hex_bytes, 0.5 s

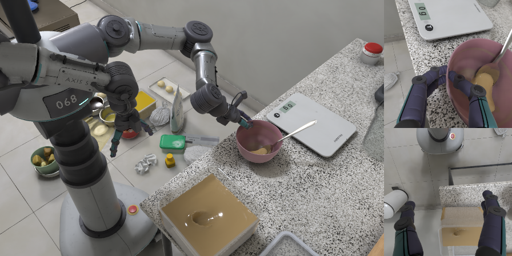R -134 583 486, 0 100 0, 73 0 69, 83, tips 0 -50 96, 8 49 97, -8 49 97. L 164 691 642, 73 67 12, 29 -15 -94, 0, tips 0 5 95, 8 -4 96, -8 -5 96. Camera 1512, 0 74 67, 100 0 0

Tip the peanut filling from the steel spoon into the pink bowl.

8008008008008008000008008008008008008008008008007A57E179C97084C6AEFFF800800800800800800800800800
